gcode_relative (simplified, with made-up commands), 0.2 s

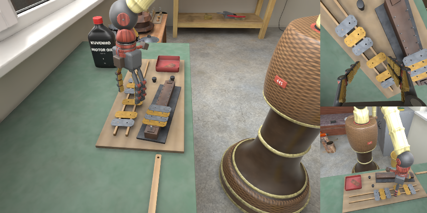R 789 -102 64, 6 0 -100, -58 81 -3, 89. Camera 824 507 504, -18 -74 -65, -97 26 -2

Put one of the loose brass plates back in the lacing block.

G91 G1 X-1.5 Y-0.9 Z-0.3 A0.0 B1.1 C8.2 S89.3
